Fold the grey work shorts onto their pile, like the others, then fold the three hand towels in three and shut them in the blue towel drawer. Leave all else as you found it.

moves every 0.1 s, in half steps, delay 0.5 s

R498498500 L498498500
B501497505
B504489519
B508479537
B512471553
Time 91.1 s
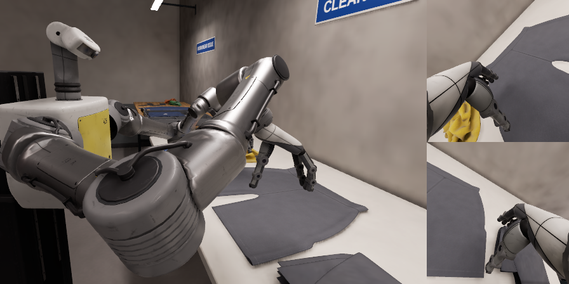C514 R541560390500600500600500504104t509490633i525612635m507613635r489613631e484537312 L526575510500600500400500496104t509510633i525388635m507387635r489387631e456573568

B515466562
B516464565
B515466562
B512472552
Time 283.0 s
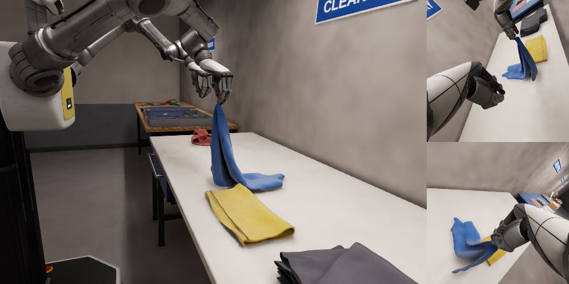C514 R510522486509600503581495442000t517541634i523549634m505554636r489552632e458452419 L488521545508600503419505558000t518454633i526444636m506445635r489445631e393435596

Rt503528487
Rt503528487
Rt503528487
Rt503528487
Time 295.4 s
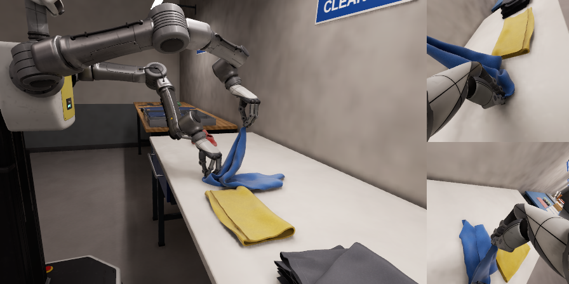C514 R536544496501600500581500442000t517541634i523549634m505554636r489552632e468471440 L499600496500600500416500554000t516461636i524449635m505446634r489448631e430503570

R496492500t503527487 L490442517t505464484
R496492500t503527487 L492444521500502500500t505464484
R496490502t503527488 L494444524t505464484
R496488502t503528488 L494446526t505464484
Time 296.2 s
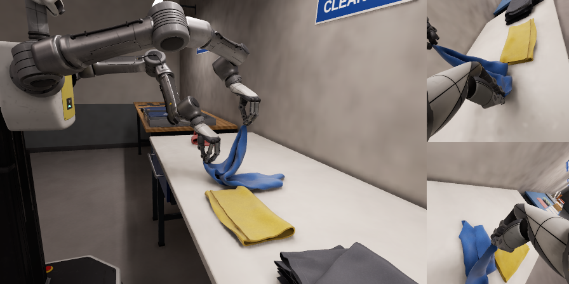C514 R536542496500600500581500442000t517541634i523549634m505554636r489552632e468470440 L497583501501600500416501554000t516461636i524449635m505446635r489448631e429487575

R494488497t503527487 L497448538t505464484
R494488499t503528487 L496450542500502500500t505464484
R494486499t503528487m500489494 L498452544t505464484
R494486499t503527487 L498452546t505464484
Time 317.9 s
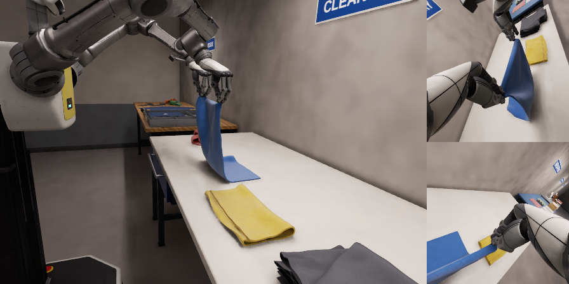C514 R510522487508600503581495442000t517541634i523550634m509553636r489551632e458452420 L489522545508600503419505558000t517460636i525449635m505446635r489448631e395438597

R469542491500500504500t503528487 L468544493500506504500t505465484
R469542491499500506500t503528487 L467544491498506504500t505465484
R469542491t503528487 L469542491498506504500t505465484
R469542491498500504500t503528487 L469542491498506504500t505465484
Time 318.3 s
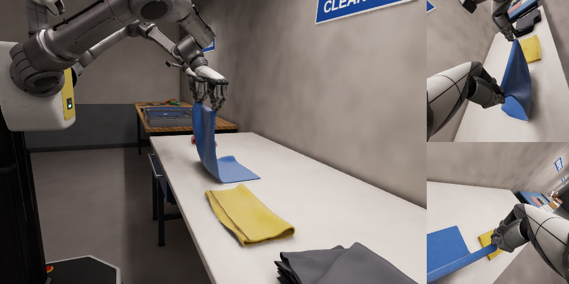C514 R505529485506600502581496442000t517541634i523550634m509553636r489551632e459454419 L484529543506600502421503561000t517460636i524449635m505446635r489448631e396440598

R469544489498500504500t503528487 L467542491500506504500t505465484
R469542489500500504500t503528487 L467542491500506504500t505464484
R465542487500500504500t503528487 L465542487498508504500t505464484
R463542487499500506500t503528487 L465542487498510504500t505465484
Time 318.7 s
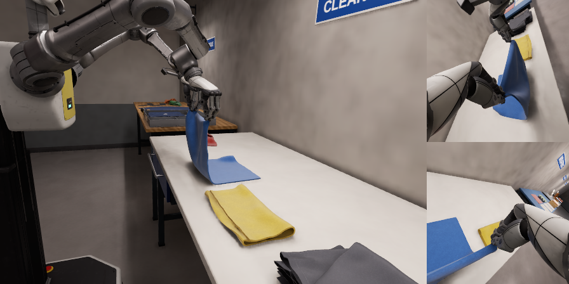C514 R499538483503600501582498442000t517541634i523550634m509553636r489551632e461458418 L478538541503600501423502564000t517460636i524449635m505446635r489448631e397443601

R461542488t503528487e507516509 L461544488498512504500t505465484
R461542488498500504500t503528487 L461544488498512504500t505465484
R461542488498500504500t503528487 L461542490498510504500t505465484
R465542489t503528487 L463542491498512504500t505465484
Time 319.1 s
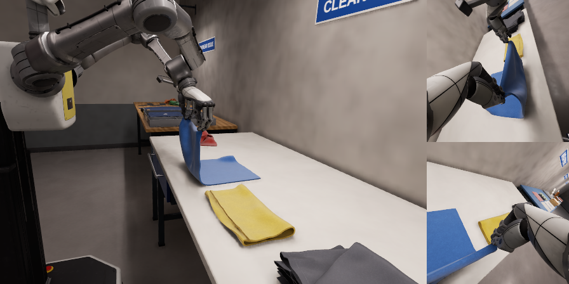C514 R492548481501600500582500442000t517541634i523550634m509553636r489551632e462462417 L472548539501600500426500568000t517460636i525449635m505445635r489448631e399447602

R471542489498500504500t503528487 L471542491498512504500t505465484
R479542492498500504500t503528487 L478544494498512504500t505465484
R492542497497500506500t503528487 L492544499498512504500t505465484
R508544503497500506500t503528487 L506542505497514506500t505465484
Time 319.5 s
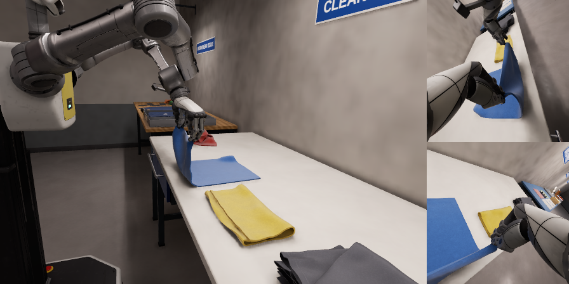C514 R485557478498600499582501442000t517541634i523550634m509553636r489551632e463465418 L464557536498600499432499574000t517460636i525449635m505445635r489448631e401454605

R521544508497500508500t503528487 L517542510495516506500t505464484
R529542511499500508500t503528487 L527544514495516506500t505464484
R535540511499500508500t503528487 L533544517495516508500t505465484
R539540512497500506500t503528487 L535540515495514508500t505465484e516586505
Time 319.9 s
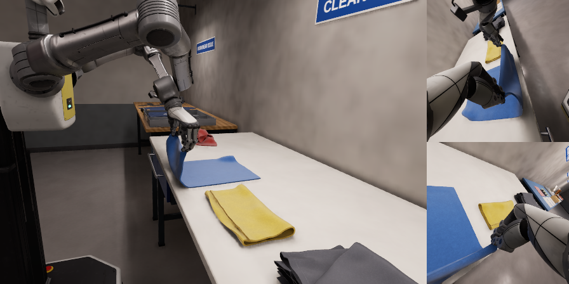C514 R480566476495600498582503442000t517541634i523550634m509553636r489551632e465470419 L459567535495600498439499579000t517461636i525449635m505445635r489448631e403462608

R537540511497500506500t503528487 L535538513496512504500t505465484
R535536513500500504500t503528487 L533538513498510502500t505465484
R535536511500500502500t503528487 L533536513498510500500t505465484
R537534511500500502500t503528487 L533534513498510500500t505465484
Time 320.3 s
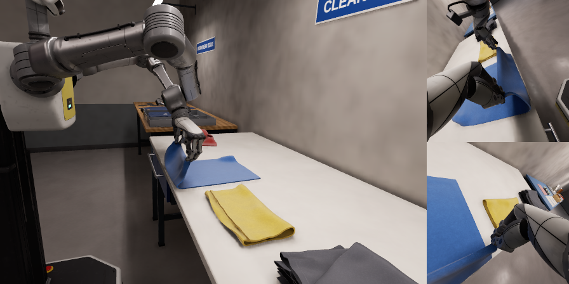C514 R484576478489599496581507442000t517541634i523550634m509553636r489551632e468476422 L463576537490599496448498586000t517460636i525449635m505445635r489448631e406476612

R537534511500500504500t503528487 L533536513498510502500t505464484
R537532513500500504500t503528487 L535534513498508502500t505465484
R537530511500500502500t503528487 L533530515500508500500t505465484
R533526513500500502500t503528487 L531526513500508500500t505464484
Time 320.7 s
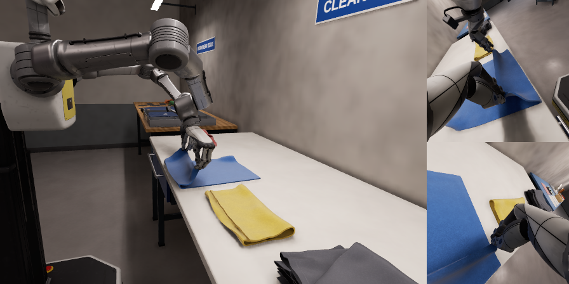C514 R493584481485599495581509442000t517541634i523550634m509553636r489551632e470483426 L471585540486599495456499590000t517460636i525449635m505445635r489448631e409491612

R525518508t503528487 L523518508500506500500t505464484
R516512505500500500500t503528487 L515512507t505465484
R510504503t503528487 L506506505500502498500t505465484
Rt503528487 Lt505465484
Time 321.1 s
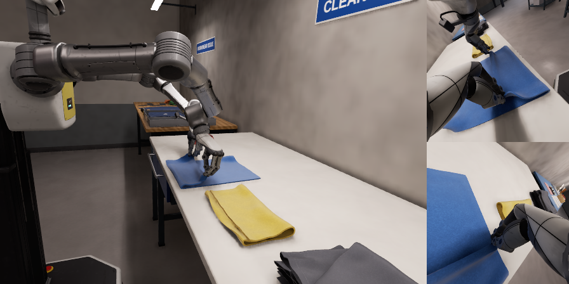C514 R501592484481598494580512442000t517541634i523550634m509553636r489551632e471490431 L478592543484599494463500593000t517461636i525449635m505445635r489448631e413502608

Rt503528487 L498498500t505465484
Rt503528487 Lt505465484
Rt503528487 Lt505465484
R498496500t503528487 L500498500t505465484
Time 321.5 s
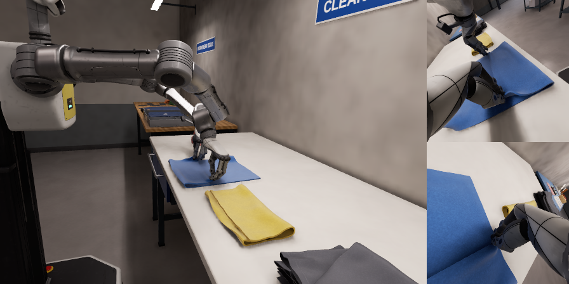C514 R506596485480598493580512442000t517541634i523550634m509553636r489551632e472494435 L483596545484599494466500594000t517460636i525449635m505445635r489448631e415509604

R500492500t503528487 L502492502t505465484
R504486502t503528487 L504486504t505465484
R510482505t503528487 L507482507t505465484
R514484505t503528487 L511484509500500502500t505465484
R518492506t503528487 L515492509t505465484
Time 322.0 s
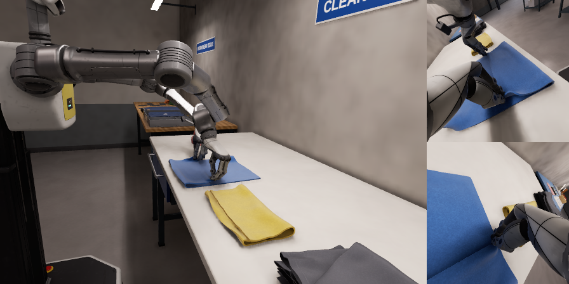C514 R506596485480598493580512442000t517541634i523550634m509553636r489551632e472495435 L483596545484599494466500594000t517460636i525449635m505445635r489448631e415509604

R518502506t503528487 L517502510t505465484
R518510506t503528487 L517510510t505465484
R514512503t503528487 L513512509t505465484
R510510501t503528487 L507512507t505465484
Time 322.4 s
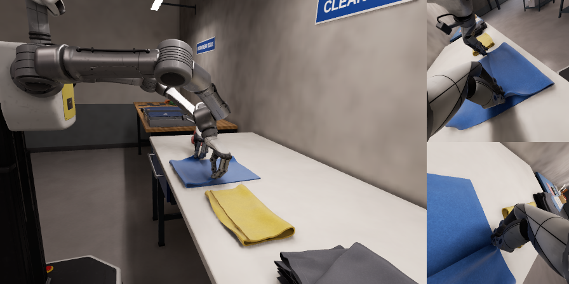C514 R508594486480598493580512442000t517541634i523550634m509553636r489551632e472494435 L485594546485599494466500594000t517460636i525449635m505445635r489448631e416508604

R504506500t503528487 L502506504t505465484
R500502500t503528487 Lt505465484
Rt503528487 Lt505465484
Rt503528487 Lt505465484
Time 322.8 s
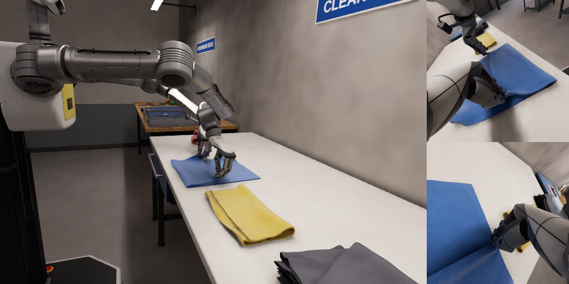C514 R512594487480598493580512442000t517541634i523550634m509553636r489551632e472495437 L489594548483598494467500594000t517460636i525449635m505445635r489448631e417510601

Rt503528487 Lt505465484
Rt503525489i498489495m497492495r500502500 Lt504469486i496513494m501507496r500498500
Rt500510496i501504501m499504499r500511501 Lt501486494i500497501m501496499r499489501
Rt498492500i500519502m499513500r500516500 Lt499506498i500483501m501489499r500483501
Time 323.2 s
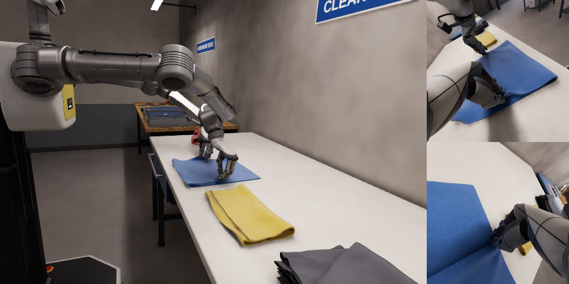C514 R513596488480598493580512442000t517541634i523550634m509553636r489551632e472497438 L490596549483598494467500594000t517460636i525449635m505445635r489448631e418512600

Rt497484501i499523502m500516500r500517500 Lt498513499i499479501m500485500r500481501
Rt497481502i500516501m499514499r500510499 Lt497517500i499481499m500485500r500490499
Rt498490500i500510499m499510499r500508500 Lt498510500i499489499m500491500r500493499
Ri499504499m500505500r500505500 Lt500503500i499496499m500497500
Rt500501500m500502500 Lt500499500i499500500
hold
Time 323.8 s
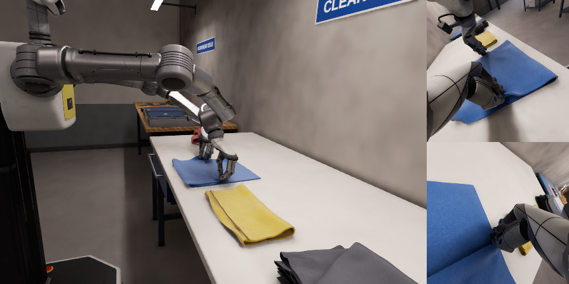C514 R513596488480598493580512442000t517543633i526555635m507560636r489561632e472497438 L490596549484598494466500594003t517459634i526442637m507438635r488438632e418512600

hold
hold
hold
hold
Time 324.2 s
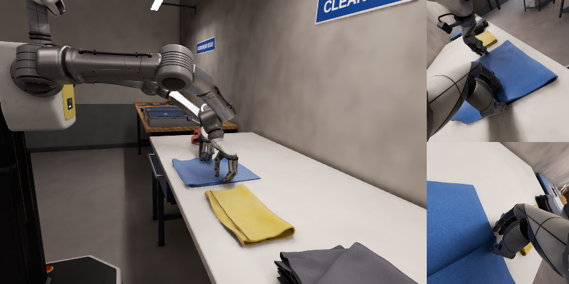C514 R513596488480598493580512442032t515526634i525574635m506575635r489574631e472497438 L490596549484598494466500594034t515474634i525425635m507424635r489426631e418512600

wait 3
Le505498490
Le514480483
Le514468479
Le520468474
Le519468472
Le519466468
Le519468466
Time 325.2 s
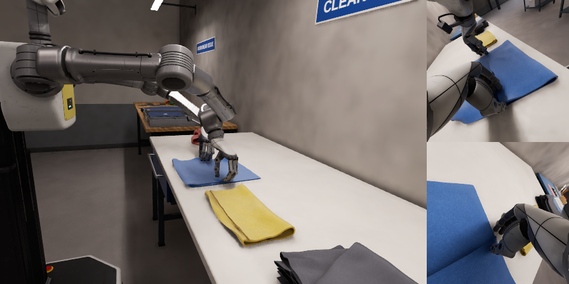C514 R513596488480598493580512442032t515527634i525574635m506575635r489575631e472497438 L490596549484598494466500594032t515473634i525425635m507425635r489425631e418512599

R498498500 L498498500e517480471
R500498500500500498500 L498498502e509500489
R502496500500500496500 L499496506e504510498
R504496498501500494500 L499498512e502522502
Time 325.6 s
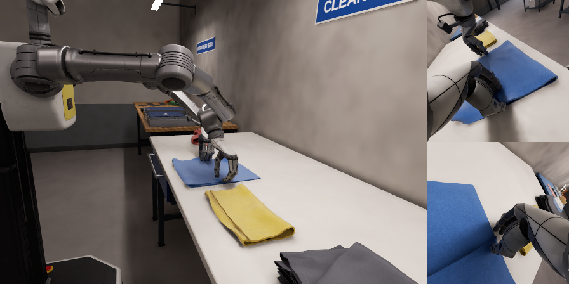C514 R513596488480598493580512442032t515527634i525574635m506575635r489575631e472497438 L490596549483598494467500594032t515473634i525425635m507425635r489425631e421503596

R508496499503498494500 L503496514e498522502
R510496499503496494500 L505496516500498498500e497522506
R512496499503496494500 L507496517502496498500e498520504
R514494499503496494500 L507496517502496498500e498520504
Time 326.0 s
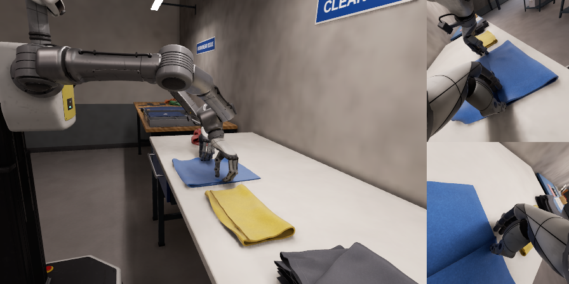C514 R514596488481598494580512442032t515527634i525574635m506575635r489575631e472497438 L490596549484598494466500594032t515473634i525425635m507425635r489425631e423497591

R514494497502496496500 L507494517502496498500e498516502
R514496497502496496500 L507496517500496498500e498520502
R516494497503496494500 L509492515500496498500e496518502
R516496497503494494500 L507494515502496498500e496518502
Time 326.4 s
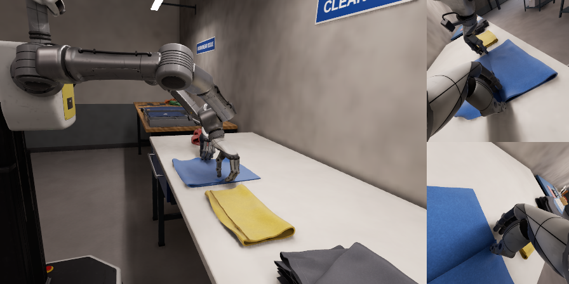C514 R516596488485599494582510443032t515527634i525574635m506575635r489575631e472496438 L491596552484599494466500594032t515473634i525425635m507425635r489425631e422499593

R516496499 L507496515502496498500
R514494499502496496500 L507494515
R510496499 L505496510500498498500
R508498499 L503496506
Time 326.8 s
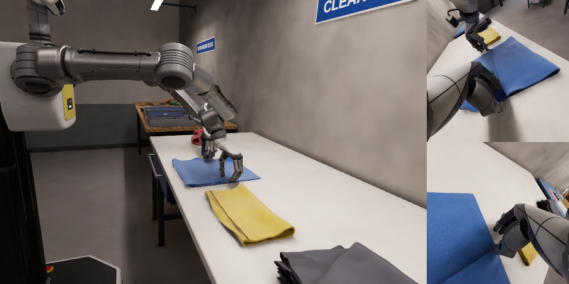C514 R519595487488599496583508445032t515527634i525574635m506575635r489575631e472496437 L494595555485599495463500593032t515473634i525425635m507425635r489425631e421501595

R504496500500498498500 L502494502500496498500
R500492500500496498500 L500492500500494500500
R500482502500492498500 L502484500502488498500
R503474506502486496500 L504476498504482498500
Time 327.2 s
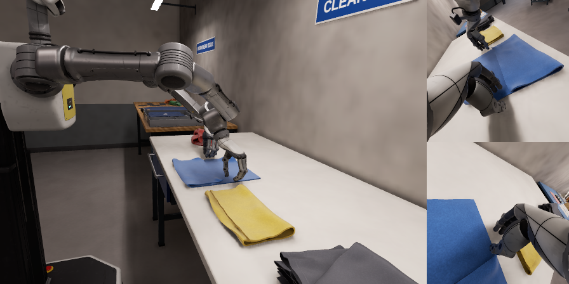C514 R523595487491600497585506448032t515527634i525574635m506575635r489575631e472496436 L495595558486599495461499592032t515473634i525425635m507425635r489425631e421502596

R505468509502482496500 L506468497504474496500
R507464509502478496500 L510464497504470496500
R509462511502476496500 L512464497504468496500
R509464513502476496500 L514466495504466496500
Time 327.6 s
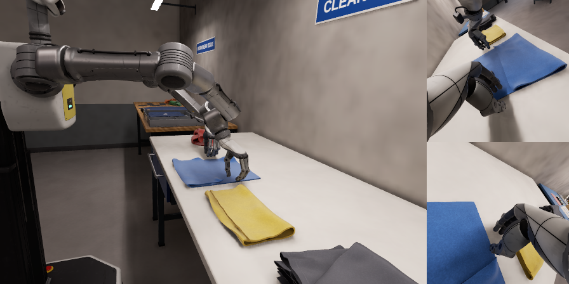C514 R525594487492600497586506450032t515527634i525574635m506575635r489575631e472495436 L497594559487599495459499591032t515473634i525425635m507425635r489425631e421502597

R511468511505478494500 L516470495504466496500
R511474511505476494500 L516474495504466496500
R511480511502476496500 L516480495504466496500
R513484511502478496500 L517484493505466494500
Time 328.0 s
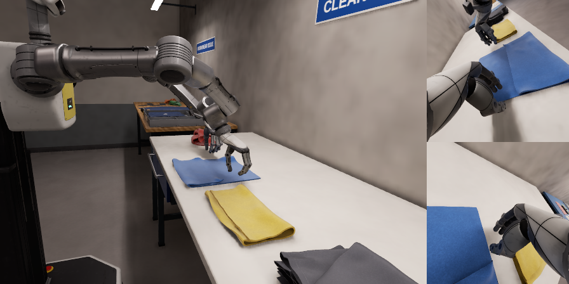C514 R526589489494600497592504461032t515527634i525574635m506575635r489575631e472491433 L499588559490599496443497582032t515473634i525425635m507425635r489425631e419494599

R513490513502478496500 L519490494504468496500
R513496513502480498500 L521494494504466496500
R515498513502482498500 L523496494502466498500
R515498513502484498500 L521500494502466498500
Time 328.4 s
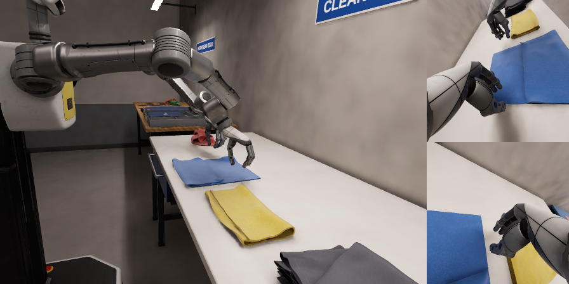C514 R529582492498600499598502478032t515527634i525574635m506575635r489575631e471487429 L503582558493600497425496566032t515473634i525425635m507425635r489425631e418485599

R515498515500482500500 L523500494502466498500
R514498517500482500500 L523500492502466498500
R515498515500484500500 L525496488502470496500
R513500513502486500500 L523496492502472496500
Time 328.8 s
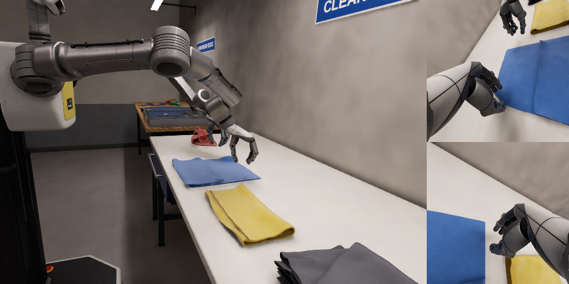C514 R532580494500600500600500494032t515527634i525574635m506575635r489575631e471487428 L508580557495600498411497545032t515473634i525425635m507425635r489425631e420479593

R513500511502488500500 L518500496502474498500
R513500511500488498500 L518502496504474498500
R517500514500486498500 L521504494504470498500
R518502518500484498500 L527504492504466498500
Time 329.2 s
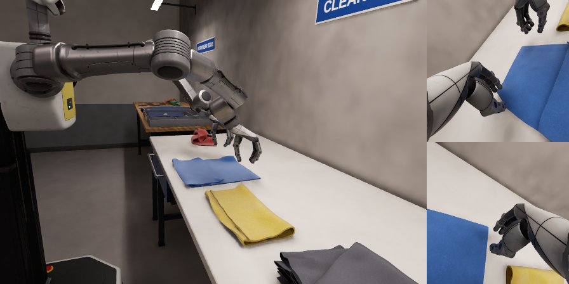C514 R536581498500600500600500506032t515527634i525574635m506575635r489575631e471489428 L513581556496600498402497522032t515473634i525425635m507425635r489425631e424475584

R520504518500482500500 L529504491504466498500e520528440
R518504518500484500500 L527504488504468498500e516536453
R517502516502486498500 L523506490502472496500e513540469
R511504513502490498500 L517506493502478498500e510542481
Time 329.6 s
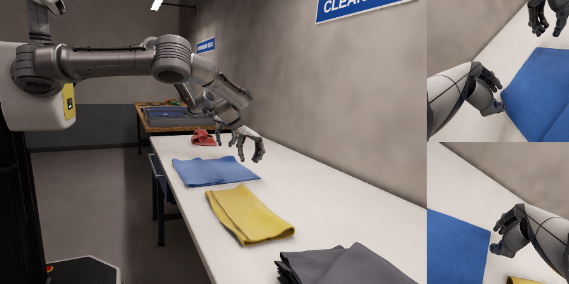C514 R540581500500600500599500516032t515527634i525574635m506575635r489575631e471492429 L518581555498600498400498502032t515473634i525425635m507425635r489425631e427473573

R507502509500492498500 L509502495502486498500e509536493
L502500496502492498500e504526498
hold
hold
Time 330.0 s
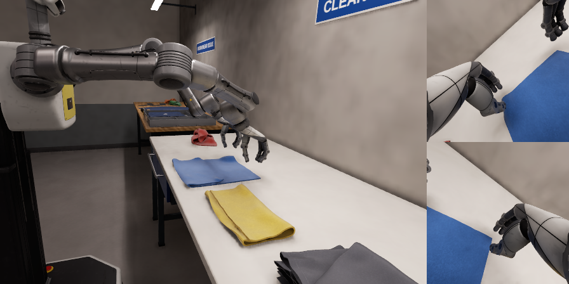C514 R545582504499600500596501528032t515527634i525574635m506575635r489575631e472497432 L525582553499600499402499478032t515473634i525425635m507425635r489425631e430477563

hold
hold
hold
hold
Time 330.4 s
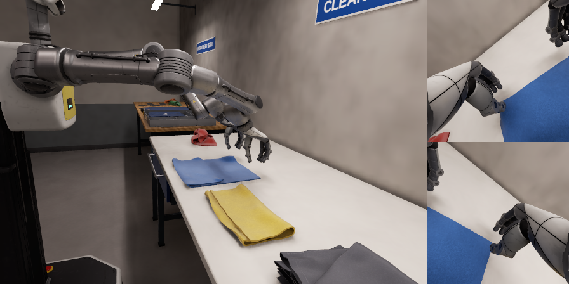C514 R547583506500600500594500534032t515527634i525574635m506575635r489575631e472500433 L528583552500600500406500467032t515473634i525425635m507425635r489425631e431481561

L494498503
hold
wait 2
R498500502 L496502500
R498506502 L496508500e503526506
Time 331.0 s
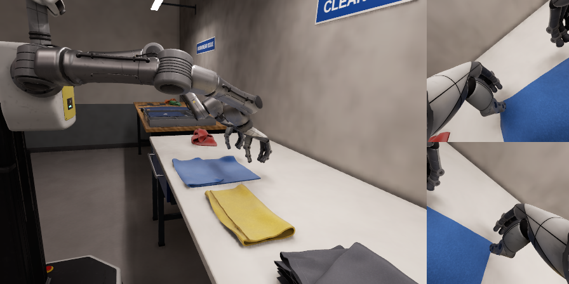C514 R547583505500600500594500534032t515527634i525574635m506575635r489575631e472500433 L528583552500600500406500467032t515473634i525425635m507425635r489425631e431482561

R496516502 L496518498e503538516
R496524502500500500500 L496524498e502546520
R496530502 L496532496e503554516
R496536502 L498536496e503562514
R498538502 L498538496
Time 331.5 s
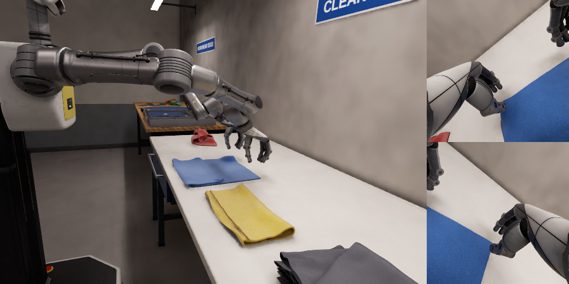C514 R547583505500600500594500533032t515527634i525574635m506575635r489575631e472500433 L528583552500600500406500467032t515473634i525425635m507425635r489425631e431482561

R496538502 L498538496
R496530502 L499534494
R496526500 L496528496e499568516
R496518502 L496518498e494564526
